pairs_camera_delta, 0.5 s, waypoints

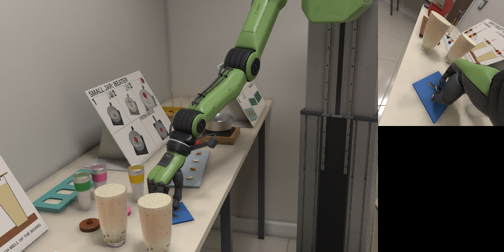R -52 205 1032, 4 96 28, -69 23 -69, 20, tips 15 23 124, 15 71 125, 7 44 74, -10 40 66. Base. Camera 510, -5 -96 -28

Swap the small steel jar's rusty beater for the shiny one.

position x=+0 y=+0 z=+0 rotation rx=+0.1 ry=+0.1 rz=-0.1 grip=-7 thumb thumb_x=+0 thumb_y=+5 thumb_z=+0 index index_x=+0 index_y=-6 index_z=+0 middle middle_x=+0 middle_y=+0 middle_z=+0 ring ring_x=+0 ring_y=+0 ring_z=+0 | base forward=+0 left=+0 turn_left=+0.0
